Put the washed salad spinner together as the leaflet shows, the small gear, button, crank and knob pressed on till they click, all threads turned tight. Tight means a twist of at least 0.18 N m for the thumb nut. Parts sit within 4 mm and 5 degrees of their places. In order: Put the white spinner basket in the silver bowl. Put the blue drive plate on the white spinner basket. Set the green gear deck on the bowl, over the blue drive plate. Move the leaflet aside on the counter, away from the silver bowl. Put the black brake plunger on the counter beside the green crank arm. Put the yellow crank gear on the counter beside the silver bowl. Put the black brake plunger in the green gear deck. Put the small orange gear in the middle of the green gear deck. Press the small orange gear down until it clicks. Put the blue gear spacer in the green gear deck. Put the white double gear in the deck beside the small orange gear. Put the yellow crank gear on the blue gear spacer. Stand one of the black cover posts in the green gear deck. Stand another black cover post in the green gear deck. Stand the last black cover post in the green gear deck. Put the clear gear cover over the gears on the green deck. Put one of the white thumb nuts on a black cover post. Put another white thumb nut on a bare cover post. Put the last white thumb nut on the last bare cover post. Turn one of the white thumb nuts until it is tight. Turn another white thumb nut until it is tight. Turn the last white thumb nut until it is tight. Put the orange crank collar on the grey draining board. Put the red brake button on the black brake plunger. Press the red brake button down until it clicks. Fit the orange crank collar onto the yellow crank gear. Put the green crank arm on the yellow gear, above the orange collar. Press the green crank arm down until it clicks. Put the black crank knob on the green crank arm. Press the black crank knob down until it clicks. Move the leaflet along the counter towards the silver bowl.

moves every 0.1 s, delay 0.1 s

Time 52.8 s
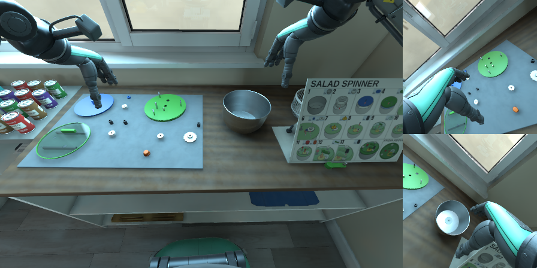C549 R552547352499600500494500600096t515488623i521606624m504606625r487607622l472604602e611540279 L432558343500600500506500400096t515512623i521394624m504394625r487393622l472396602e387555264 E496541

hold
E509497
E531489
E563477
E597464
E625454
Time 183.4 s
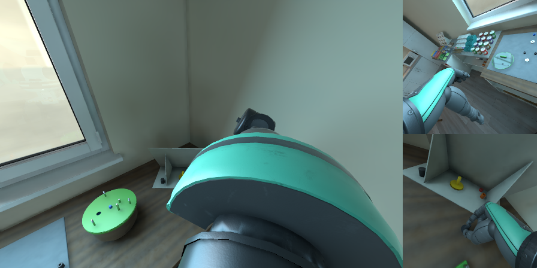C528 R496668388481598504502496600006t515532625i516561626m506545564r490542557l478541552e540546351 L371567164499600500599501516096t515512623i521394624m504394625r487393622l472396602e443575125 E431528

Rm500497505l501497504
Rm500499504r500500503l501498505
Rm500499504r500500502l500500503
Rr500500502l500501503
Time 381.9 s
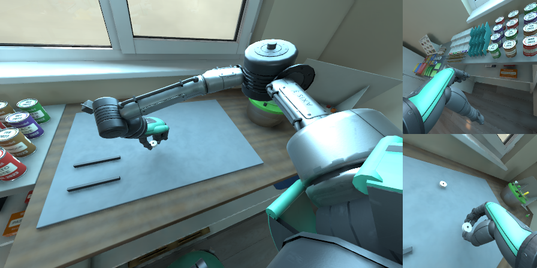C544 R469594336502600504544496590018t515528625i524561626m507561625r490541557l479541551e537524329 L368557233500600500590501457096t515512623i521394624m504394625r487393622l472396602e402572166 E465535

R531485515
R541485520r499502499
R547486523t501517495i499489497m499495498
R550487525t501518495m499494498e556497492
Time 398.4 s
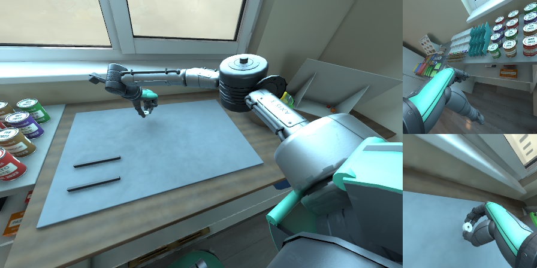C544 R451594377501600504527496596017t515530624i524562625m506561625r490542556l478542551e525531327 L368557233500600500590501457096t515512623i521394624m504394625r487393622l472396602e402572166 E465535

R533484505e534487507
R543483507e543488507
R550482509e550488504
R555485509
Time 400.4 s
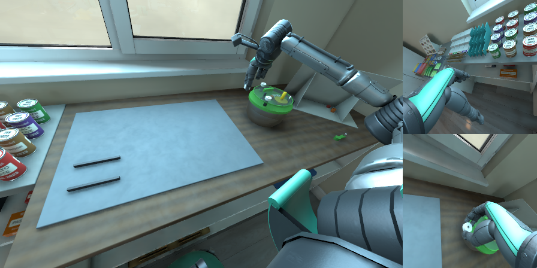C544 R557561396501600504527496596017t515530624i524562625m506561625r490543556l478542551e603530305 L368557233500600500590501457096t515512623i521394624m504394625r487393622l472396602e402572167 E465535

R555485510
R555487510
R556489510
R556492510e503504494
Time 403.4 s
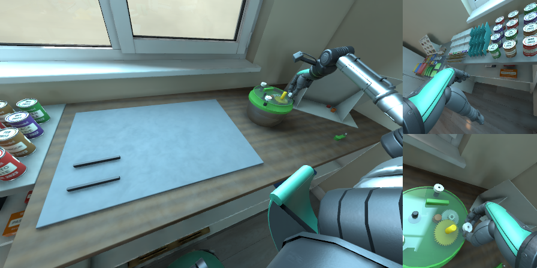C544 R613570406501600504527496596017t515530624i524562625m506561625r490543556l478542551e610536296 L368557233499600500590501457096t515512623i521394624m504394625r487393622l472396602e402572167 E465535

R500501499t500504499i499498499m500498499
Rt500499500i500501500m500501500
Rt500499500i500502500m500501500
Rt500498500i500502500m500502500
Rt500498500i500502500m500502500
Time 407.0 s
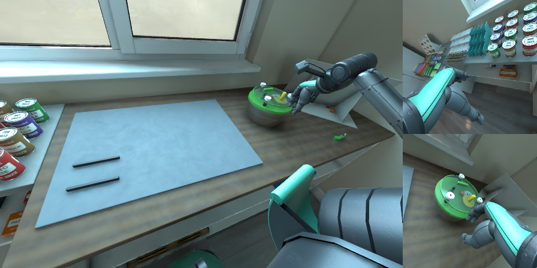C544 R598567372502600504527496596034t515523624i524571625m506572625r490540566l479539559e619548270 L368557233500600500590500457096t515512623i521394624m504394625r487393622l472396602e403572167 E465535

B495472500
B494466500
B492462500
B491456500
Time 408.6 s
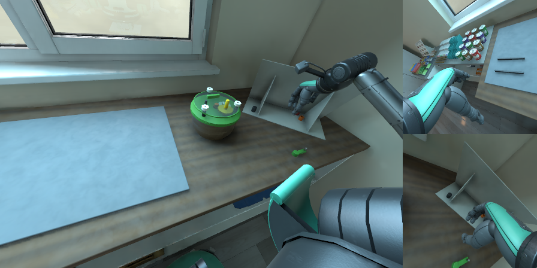C544 R598568371501600504527496596034t515523624i524571625m506572625r490540566l479539559e618548269 L368557233499600500590501457096t515512623i521394624m504394625r487393622l472396602e401572167 E465535

B492462500
B493467500
B494473500
B496479500
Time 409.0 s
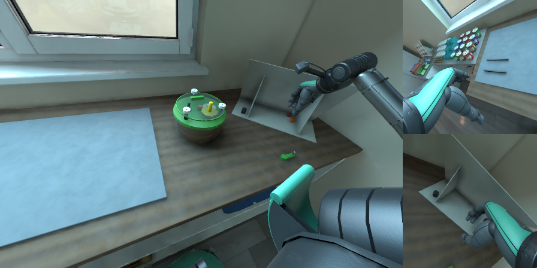C544 R598568371501600504527496596034t515523624i524571625m506572625r490540566l479539559e618548269 L368557233499600500590501457096t515512623i521394624m504394625r487393622l472396602e401572166 E465535

B497486500
B499492500
hold
hold
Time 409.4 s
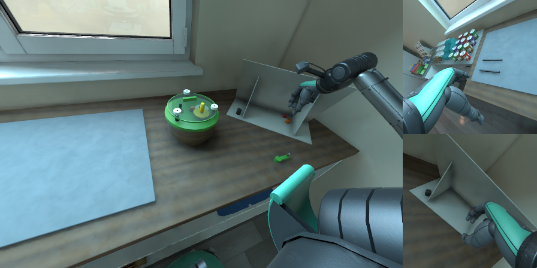C544 R598568371501600504527496596034t515523624i524571625m506572625r490540566l479539559e618548269 L368557233499600500590501457096t515512623i521394624m504394625r487393622l472396602e401572166 E465535

hold
hold
hold
R494495500500499500500
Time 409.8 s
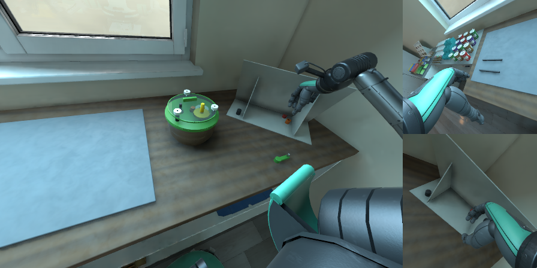C544 R598568372501600504527496596034t515523624i524571625m506572625r490540566l479539559e618548270 L368557233499600500590501457096t515512623i521394624m504394625r487393622l472396602e402572167 E465535

R486490499500497500500t500501500i500499500m500499500
R476489498500493500500
R469492497500488500500
R466495497500484500500m500499500
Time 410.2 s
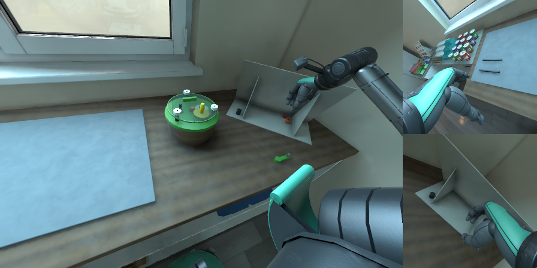C544 R592565371501600504522496597033t515523624i524570625m506571625r490540566l479539559e618547271 L368557233499600500590501457096t515512623i521394624m504394625r487393622l472396602e402572167 E465535

R465496497499482500500e498502508
R467497497499482501500e498501508
R469498498500482501500e499499506
R472499498500482501500e499498506
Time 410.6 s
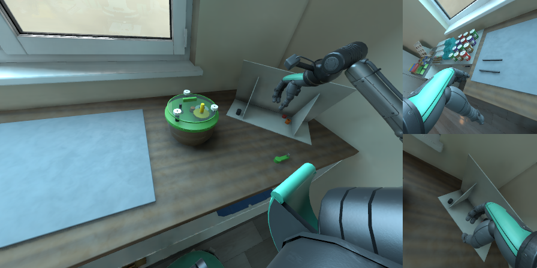C544 R578563370501600504498496600032t515523624i524570625m506570625r490540566l479539559e618547274 L368557233499600500590501457096t515512623i521394624m504394625r487393622l472396602e402572167 E465535

R472498498500482500500e498498509
R473498498500482500500e499498507
R474499497500482501500e498497508
R474498498500481501500e498497509
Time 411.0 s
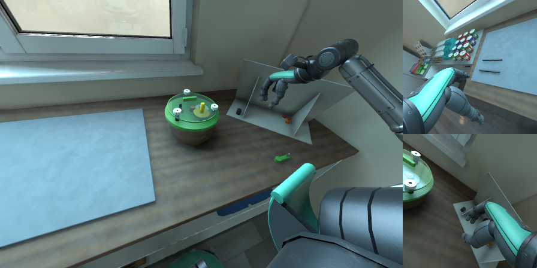C544 R566562369500600503473497596032t515523624i524570625m506570625r490540566l479539559e617546277 L368557233499600500590501457096t515512623i521394624m504394625r487393622l472396602e402572166 E465535

R475499498500482501500e497496511
R475499498500482500500e497497511
R475499498499482500500
R474498498499482500500
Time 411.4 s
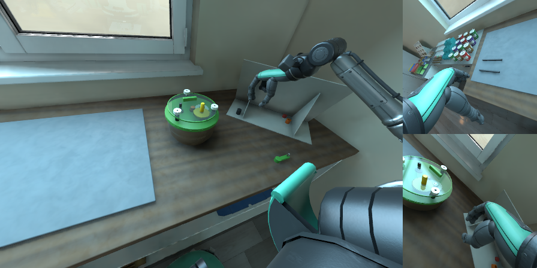C544 R556562368499600503448497586032t515523624i524570625m506570625r490540566l479539559e616544281 L368557233499600500590501457096t515512623i521394624m504394625r487393622l472396602e402572166 E465535

R474498498500482501500
R473499498500482501500
R473499498500482500500
R472498498500482500500
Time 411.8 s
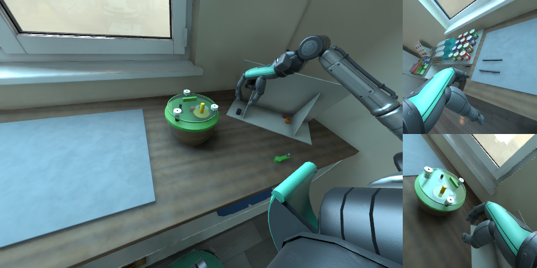C544 R545562367498600502428497569032t515523624i524570625m506570625r490540566l479539559e614541288 L368557233499600500590501457096t515512623i521394624m504394625r487393622l472396602e402572167 E465535

R470498497500482500500
R467499497500482501500
R465500497500482501500
R465501498500484500500
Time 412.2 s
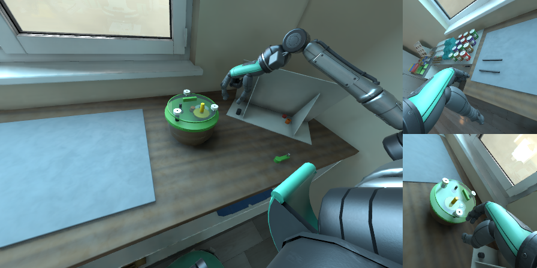C544 R532561366498600501412497548032t515523624i524570625m506570625r490540566l479539559e610536296 L368557233499600500590501457096t515512623i521394624m504394625r487393622l472396602e402572167 E465535

R468502498500487500500
R475504498500492500500
R484506498
R493505499
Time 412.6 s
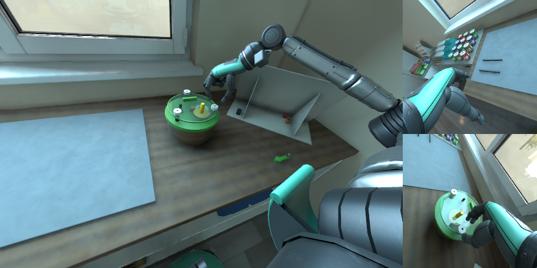C544 R519562365498600501405498531032t515523624i524570625m506570625r490540566l479539559e605531304 L368557233499600500590501457096t515512623i521394624m504394625r487393622l472396602e402572166 E465535

R498502500500500501500
hold
hold
R504503499
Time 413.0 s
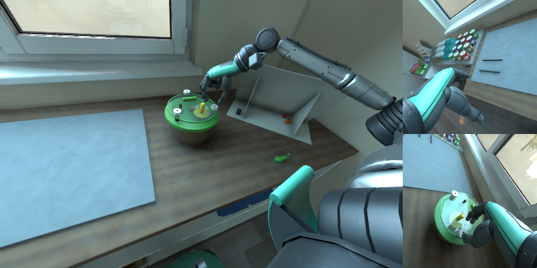C544 R517564365497600501405497530032t515523624i524570625m506570625r490540566l479539559e604531305 L368557233499600500590501457096t515512623i521394624m504394625r487393622l472396602e402572167 E465535

R508508499
R508513499
R506515500
R502514500
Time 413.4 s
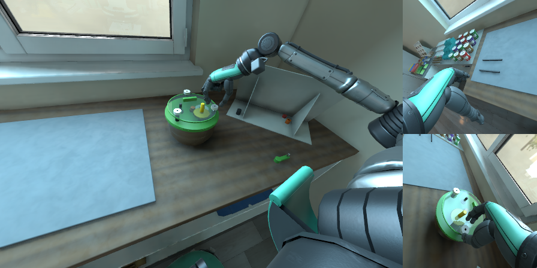C544 R519567365497600501405497530032t515523624i524570625m506570625r490540566l479539559e605532303 L368557233499600500590501457096t515512623i521394624m504394625r487393622l472396602e402572167 E465535

R501510499
R500504499
R500501500
hold
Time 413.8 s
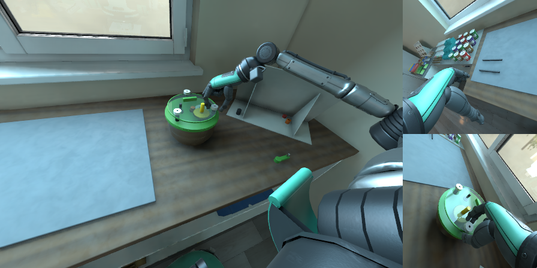C544 R520571364497600501405497530032t515523624i524570625m506570625r490540566l479539559e606533302 L368557233499600500590501457096t515512623i521394624m504394625r487393622l472396602e402572166 E465535

hold
R500501500
R500502500
hold
hold
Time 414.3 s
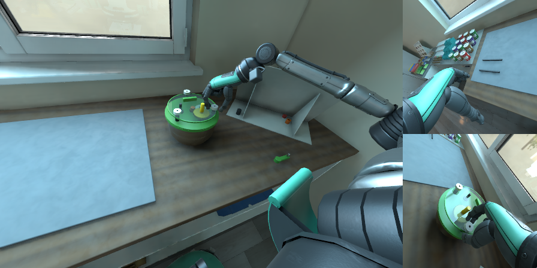C544 R520572365497600501405497530032t515523624i524570625m506570625r490540566l479539559e606533302 L368557233499600500590501457096t515512623i521394624m504394625r487393622l472396602e402572167 E465535

hold
R500501499
R500502499
hold
R501502500
hold
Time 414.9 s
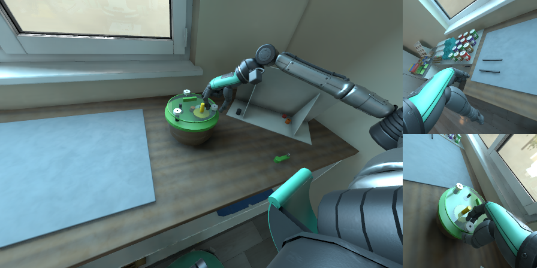C544 R520572365497600501405497530032t515523624i523570625m506570625r490540566l479539559e606533302 L368557233499600500590501457096t515512623i521394624m504394625r487393622l472396602e402572167 E465535

Ri500501500
R500501500t500503500i500497500m500497500
R500498501t500505500i500495500m500495500
R500496502
R500495502t500505500i500495500m500495500
Rt500504500i500495500m500495500
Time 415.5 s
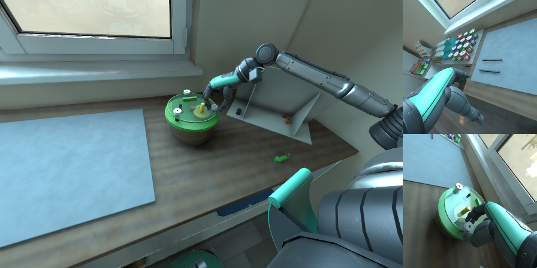C544 R520571365497600501405497530024t515527624i524566625m506566625r490540566l479539559e606532302 L368557233499600500590501457096t515512623i521394624m504394625r487393622l472396602e402572166 E465535

R500499500t500504500i500499500m500495500
Rt500504499i500498499m500499499
R500500500500502500500t501511497i499494498m500496498r500501498l500500498
R500500500500515500500t501517494i499491497m499493496r500500497
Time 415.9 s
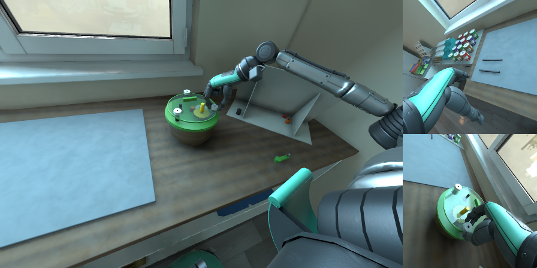C544 R520571365497600501405497530020t515529625i524565626m506564626r490540566l479539559e606532303 L368557233499600500590501457096t515512623i521394624m504394625r487393622l472396602e402572167 E465535

R500499500500530500500t501513496i499493498m500494498l501500497
R499499501500542499500t502514496i499492498m500493498r500500497
R499499501500549499500t503516495i498490497m500492497r500500497l501501497
R499499501501553500500t503519494m499491496
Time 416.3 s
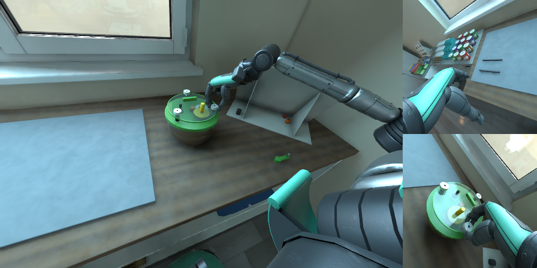C544 R519571365499600501428498569018t514530624i524563625m507562625r491540562l479539556e607533300 L368557233499600500590501457096t515512623i521394624m504394625r487393622l472396602e402572167 E465535

R499499501501554500500i498490497r499500497l500500498
R499499502501555499500l500500498
R499499502500555499500t504520494m500492497r500501497l500500498e468480533 Le500500501
R499498502500555499500
